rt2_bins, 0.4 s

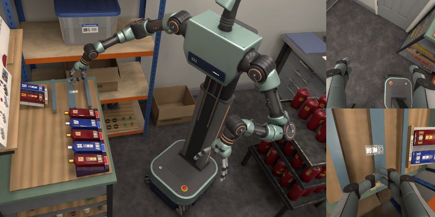R 432 -699 94, 41 -24 -88, 76 -45 47, 0, tips 0 -9 145, 12 5 146, -12 5 146. L 421 309 252, 43 0 -90, 0 -100 0, 126, tips 0 75 145, 12 -74 147, -12 -74 147. Base. Camera 1190 548 1331, -58 -41 -71, -68 73 13

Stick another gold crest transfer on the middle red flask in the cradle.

0 128 129 137 128 128 128 255 128 128 128 128 128 128 128 128 128 128 128 128 128 128 128 0 128 128 128 128 128 128 128 128 128 128 128 128
